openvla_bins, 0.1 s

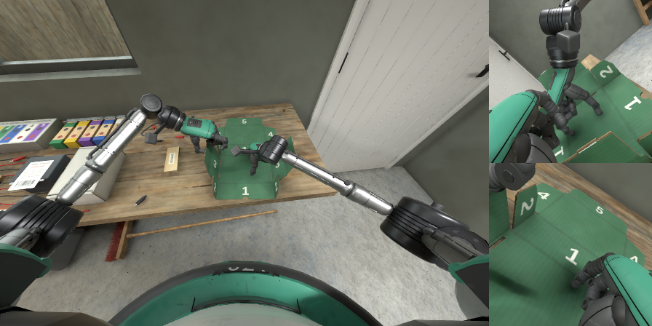R 28 6 650, -14 62 77, -11 -78 62, 44, tips 18 7 125, 14 88 125, 6 44 74, -10 40 66, -21 39 60. L -103 -40 561, 26 59 76, -97 16 20, 32, tips 16 -14 109, 16 -79 109, 6 -44 74, -10 -40 66, -22 -39 60. Base. Head 1 50. Camera 533, 0 -62 -79

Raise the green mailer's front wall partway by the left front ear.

128 128 128 128 128 128 155 128 127 128 128 129 129 128 128 128 128 128 128 128 128 128 122 127 127 128 128 128 85 128 128 128 128 128 128 128 128 128 128 128 128 128 128 128 128 128 128 128 128
